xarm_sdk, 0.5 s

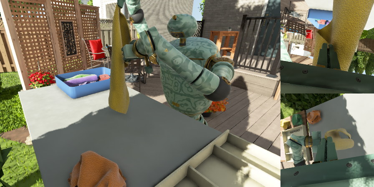R 562 -36 1307, 49 26 -83, 4 -96 -28, 3. L 560 12 1088, -14 -88 -45, 98 -18 3, 3. Base. Camera 975 620 1232, -58 -72 -39, -78 62 1
right.set_servo_cartesian([561.6, -35.8, 1306.8, -161.6, -28.9, -6.5])
right.set_gripper_position(20)
left.set_servo_cartesian([560.0, 12.5, 1087.8, 175.8, 63.1, 76.0])
left.set_gripper_position(23)
base.move(0.0, 0.0, 0.0)

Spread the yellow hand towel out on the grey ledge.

right.set_servo_cartesian([565.2, -39.8, 1302.9, -149.5, -20.5, -26.0])
right.set_gripper_position(0)
left.set_servo_cartesian([562.9, 34.9, 1100.8, 171.2, 59.4, 73.1])
left.set_gripper_position(3)
base.move(0.0, -0.1, 0.0)
